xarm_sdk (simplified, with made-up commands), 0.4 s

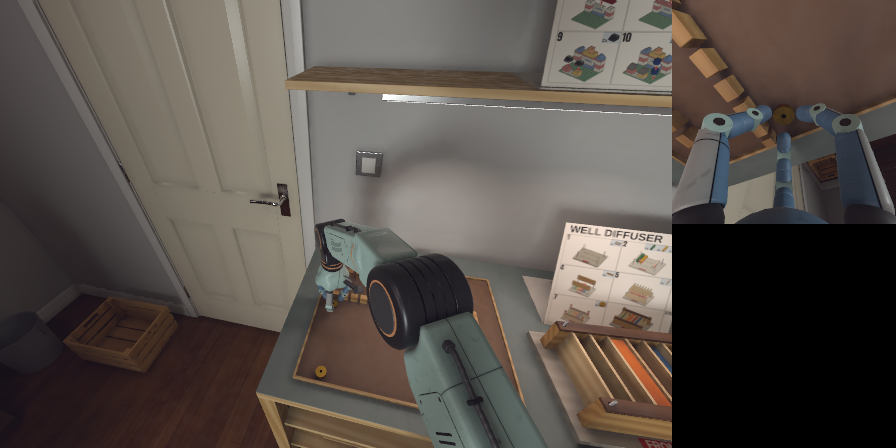R 553 353 898, 0 0 -100, -54 84 0, 34, tips 0 -25 147, 21 12 147, -22 12 147. Base. Camera 55 230 1573, 78 18 -60, 22 -98 0
arm.set_servo_cartesian([552.8, 353.0, 898.4, 179.9, -0.1, -147.2])
arm.set_gripper_position(201)
arm.move_thumb(0.0, -25.0, 146.6)
arm.move_index(21.1, 12.3, 146.6)
arm.move_middle(-21.7, 12.4, 146.5)
base.move(0.0, 0.0, 0.0)

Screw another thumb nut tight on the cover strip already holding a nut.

arm.set_servo_cartesian([552.2, 352.8, 881.9, 179.9, 0.0, -147.3])
arm.set_gripper_position(203)
arm.move_thumb(0.0, -25.2, 146.7)
arm.move_index(21.4, 12.5, 146.7)
arm.move_middle(-21.6, 12.6, 146.6)
